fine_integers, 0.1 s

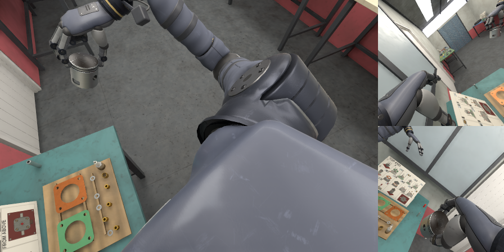R 502 -201 375, 21 36 -91, 46 78 42, 55, tips 16 10 125, 24 80 125, 6 80 125, -10 43 56, -22 42 51. L 420 380 437, 37 -21 -91, -79 45 -42, 96, tips 15 12 123, 21 -106 124, 4 -106 125, -13 -107 122, -28 -104 102. Base. Head -56 61. Camera 88 -54 688, 27 -40 -88, -83 -56 0
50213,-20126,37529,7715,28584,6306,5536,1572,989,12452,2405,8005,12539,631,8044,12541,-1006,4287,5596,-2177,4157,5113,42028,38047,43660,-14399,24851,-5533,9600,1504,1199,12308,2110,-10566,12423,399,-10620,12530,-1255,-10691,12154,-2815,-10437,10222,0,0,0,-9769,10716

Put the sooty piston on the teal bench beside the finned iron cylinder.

50095,-20092,37713,7714,28563,6312,4034,1790,4039,11937,2247,6512,12332,598,6547,12212,-1018,4315,5575,-2110,4073,5179,41901,38071,43709,-14390,24832,-5543,9600,1503,1197,12309,2111,-10565,12424,399,-10618,12530,-1256,-10691,12154,-2816,-10436,10223,-4536,-1,3,-9768,10717
